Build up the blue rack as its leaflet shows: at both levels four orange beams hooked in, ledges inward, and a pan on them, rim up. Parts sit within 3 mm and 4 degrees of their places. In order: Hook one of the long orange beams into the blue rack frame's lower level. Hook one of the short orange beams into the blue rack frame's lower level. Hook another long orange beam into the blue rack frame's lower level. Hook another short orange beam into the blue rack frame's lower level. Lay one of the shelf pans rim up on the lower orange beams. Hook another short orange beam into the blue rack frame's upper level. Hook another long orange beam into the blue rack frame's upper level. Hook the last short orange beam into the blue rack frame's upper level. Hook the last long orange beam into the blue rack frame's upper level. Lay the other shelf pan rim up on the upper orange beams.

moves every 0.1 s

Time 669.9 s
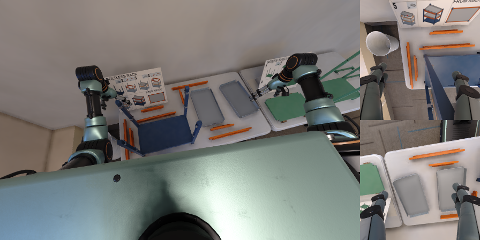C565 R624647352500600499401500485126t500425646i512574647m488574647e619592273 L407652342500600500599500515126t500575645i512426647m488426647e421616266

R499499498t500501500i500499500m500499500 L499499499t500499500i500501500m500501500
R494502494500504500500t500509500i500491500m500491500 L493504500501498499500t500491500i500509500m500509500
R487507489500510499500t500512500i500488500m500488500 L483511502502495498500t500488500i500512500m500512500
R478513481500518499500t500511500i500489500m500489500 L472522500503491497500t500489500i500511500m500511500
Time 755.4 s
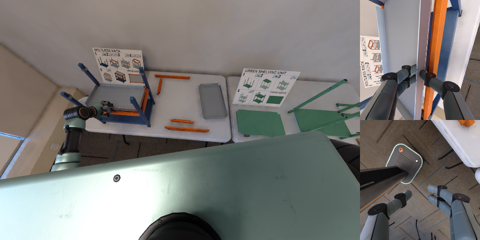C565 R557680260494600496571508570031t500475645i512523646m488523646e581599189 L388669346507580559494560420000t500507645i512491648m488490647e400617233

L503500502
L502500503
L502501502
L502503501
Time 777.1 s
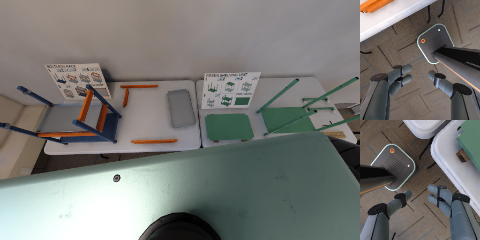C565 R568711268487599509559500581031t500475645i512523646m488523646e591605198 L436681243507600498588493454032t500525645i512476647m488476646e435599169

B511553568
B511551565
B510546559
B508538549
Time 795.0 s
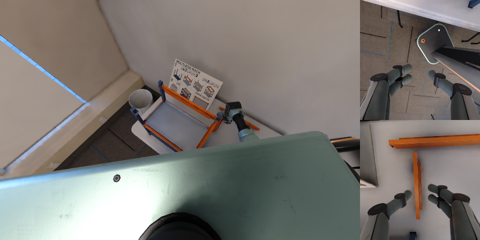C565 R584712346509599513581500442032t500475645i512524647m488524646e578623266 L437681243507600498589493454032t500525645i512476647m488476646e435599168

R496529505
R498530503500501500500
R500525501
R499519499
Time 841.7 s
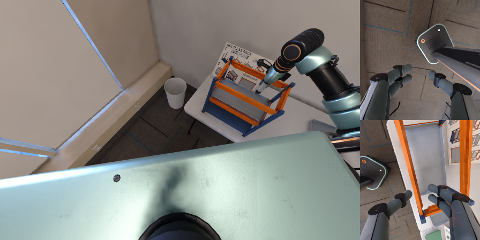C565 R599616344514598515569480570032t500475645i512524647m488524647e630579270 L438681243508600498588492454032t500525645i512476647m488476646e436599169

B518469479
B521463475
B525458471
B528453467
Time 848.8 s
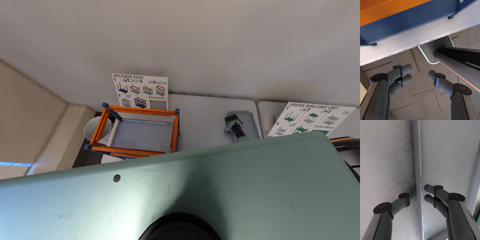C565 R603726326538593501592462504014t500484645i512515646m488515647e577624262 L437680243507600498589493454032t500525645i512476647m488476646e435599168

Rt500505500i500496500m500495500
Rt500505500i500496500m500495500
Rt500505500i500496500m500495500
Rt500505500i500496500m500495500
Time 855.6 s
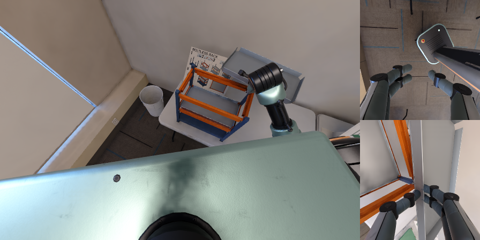C565 R589613347542573554544432558000t500493644i512509647m488509648e608612261 L437680242507600498589492454032t500525645i512476647m488476646e437599171

B466552538
B469548535
Ri500475484m500473484 B471543531
B475538527
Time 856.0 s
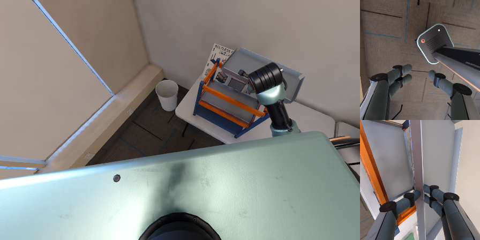C565 R589613347542573554544432558000t500493644i512509647m488509648e608612261 L437680243508600498588492454032t500525645i512476647m488476646e438599170

B478534525
B483527520
B487521515
B491514510
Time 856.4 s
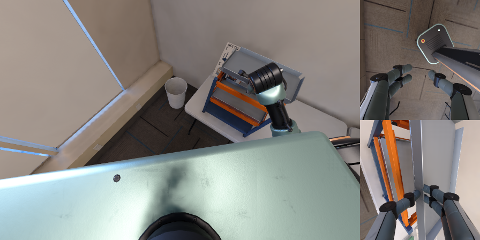C565 R589613347542573554544432558000t500493644i512509647m488509648e606612261 L437680243508600498588492454032t500525645i512476647m488476646e436599169

B495507505
hold
hold
hold
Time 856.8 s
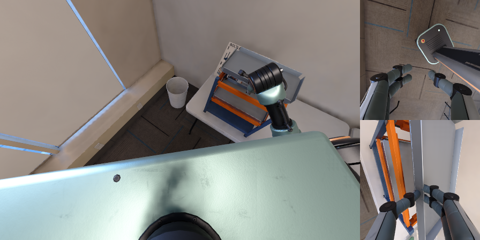C565 R589613347542573554544432558000t500493644i512509647m488509648e604612260 L437680242507600498589493454032t500525645i512476647m488476646e434599167

hold
hold
R498497497
R502501498501499499500
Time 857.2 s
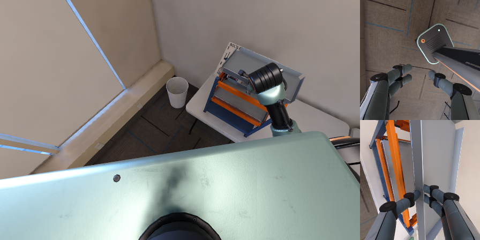C565 R589614347541573554544432558000t500493644i512509647m488509648e605612260 L437680242507600498589493454032t500525645i512476647m488476646e435599168

R507505499500499500500
R509507499500499500500i500474483m500473483
R508506499501498500500
R504507498501499500500
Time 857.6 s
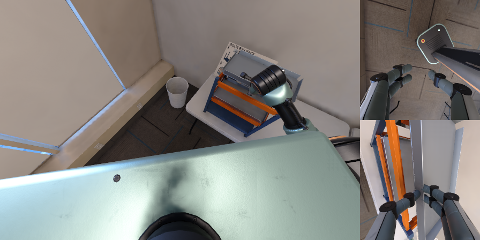C565 R592618347539575554544434560000t500493644i512509647m488509648e614603258 L437680242507600498589493454032t500525645i512476647m488476646e434599167

R500508498
R497504498501500500500
R497499499501500502500
R499499499500500503500
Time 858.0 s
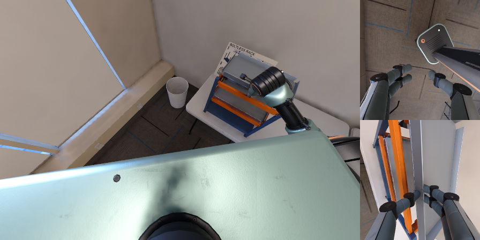C565 R592620347537577552547436561000t500493644i512509647m488508648e616602257 L437680242507600498589493454032t500525645i512476647m488476646e435599168

R500502499500500503500
R500506499
R499509498
R498510498
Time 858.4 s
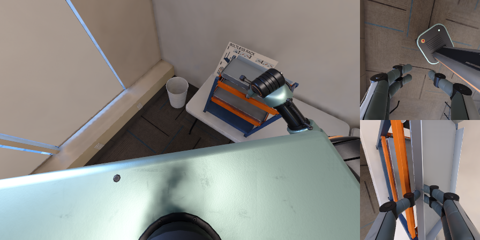C565 R592625347534578552548438562000t500493644i512509647m488508648e617601256 L437680242507600498589493454032t500525645i512476647m488476646e434599167

R498507498
R500503497
R502499497
R502499497
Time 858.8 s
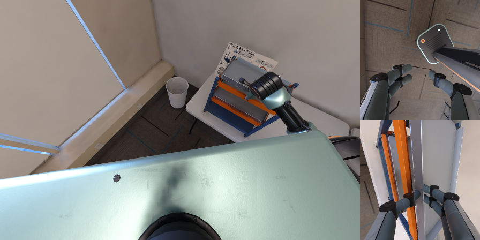C565 R593627347535578552548438562000t500493644i512509647m488508648e617601254 L437680242507600498589493454032t500525645i512476647m488476646e435599168

R501500497501500498500
R499500498
R498500499501500497500
R498501500500500497500
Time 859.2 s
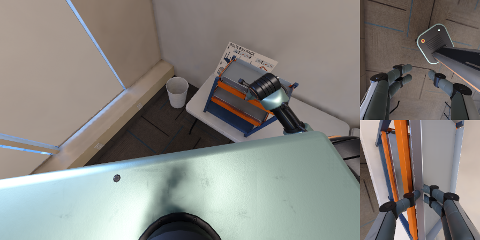C565 R593628347536578551547438563000t500493645i512509647m488508648e615603254 L437680242507600498589493454032t500525645i512476647m488476646e435599168

R498501501500500497500
R500500502
R501500502
R500502501
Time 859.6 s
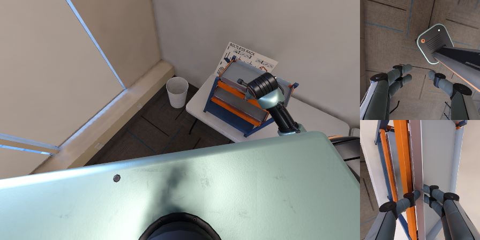C565 R593630348537579550546438563000t500493645i512509647m488508648e611607254 L437680242507600498589493454032t500525645i512476647m488476646e435599167

R499503498
R498503497
R497503497500500500500
R498501498496500504500
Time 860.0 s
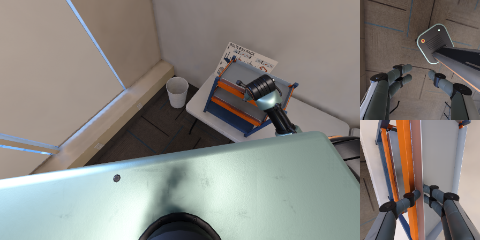C565 R593632348536580549547439564000t500493644i512509647m488508647e609609253 L437680242507600498589493454032t500525645i512476647m488476646e435599168

R499500498491500507500
R499499498488500509500
R499499498488500509500
R498498497492500506500
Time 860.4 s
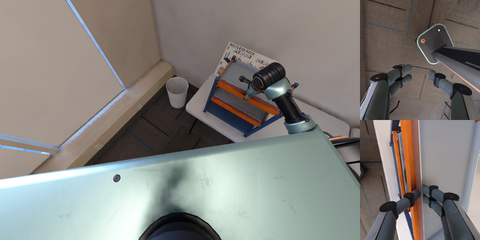C565 R593633348525590535554457573000t500493645i512507646m488507647e615602260 L437680242507600498589493454032t500525645i512476647m488476646e435599167

hold
hold
R497500496499500501500t500513494i500482489m500481489
R497501496t500504498i500493497m500493497
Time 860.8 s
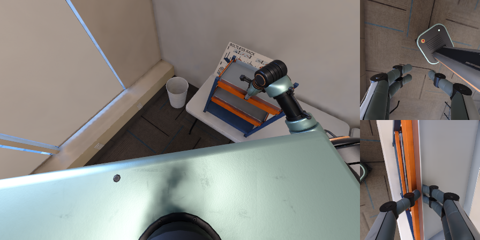C565 R593633348524591533554459573000t500493645i512508646m488507647e615601262 L437680242507600498589493454032t500525645i512476647m488476646e435599167

R497500496t500499500i500501500m500501500
R498498497t500497500i500502500m500501500
R498495497t500496500i500502499m500502499
R498491497t500495500i500502499m500502499
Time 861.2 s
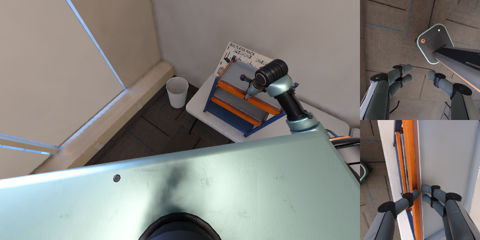C565 R593632348524591533554460574005t500490644i512512646m488512647e616601262 L437680242507600498589493454032t500525645i512476647m488476646e435599168

R499487498t500487501i500512500m500512499
R499484499t500480501i500521500m500521499
R500480500t500474501i500525501m500524500
R500476499t500476500i500522500m500523500
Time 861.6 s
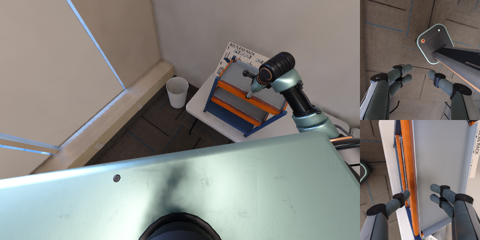C565 R593624348524591533554460573047t500467646i512532647m488531647e619597265 L437680243507600498589493454032t500525645i512476647m488476646e435599168

R501476499
R503477499
R506480498
R507483497
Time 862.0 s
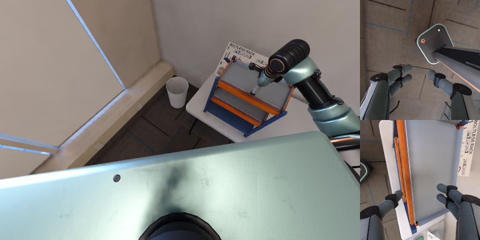C565 R595615347524591533554459573069t500456645i512542646m488542646e625587267 L437680242507600498589493454032t500525645i512476647m488476646e435599168

R507489497
R505492498
R503495499
hold
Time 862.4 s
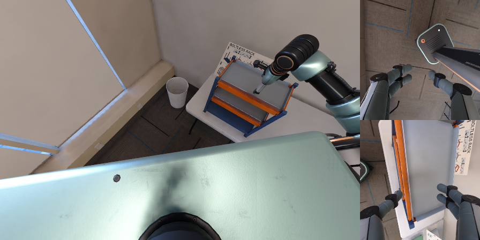C565 R597612347524591533554459573069t500456645i512542646m488543646e630576267 L437680243507600498589493454032t500525645i512476647m488476646e435599168

hold
hold
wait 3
R499500500
hold
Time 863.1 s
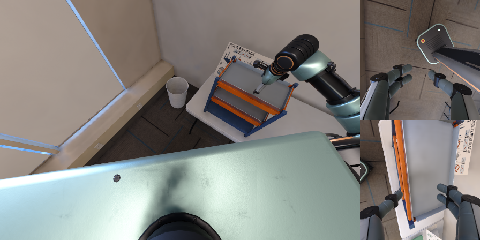C565 R597613347524591533554460574069t500456645i512542646m488543646e630576266 L437680243507600498589493454032t500525645i512476647m488476646e435599168

hold
hold
hold
hold
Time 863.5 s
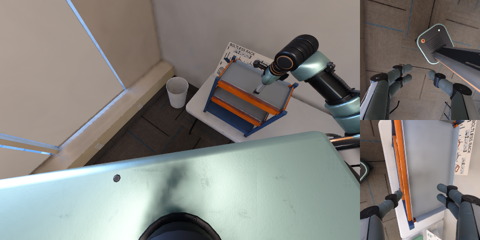C565 R597613347524591533554460573069t500456645i512542646m488543646e630576266 L437680242507600498589493454032t500525645i512476647m488476646e435599168

hold
hold
hold
hold
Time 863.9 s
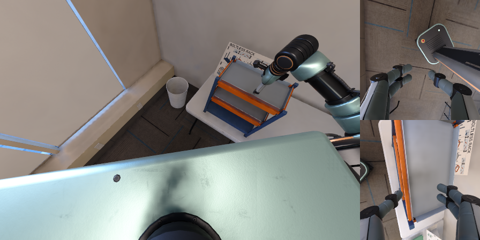C565 R597613347524591533554460573069t500456645i512542646m488543646e630576266 L437680242507600498589493454032t500525645i512476647m488476646e435599168

done
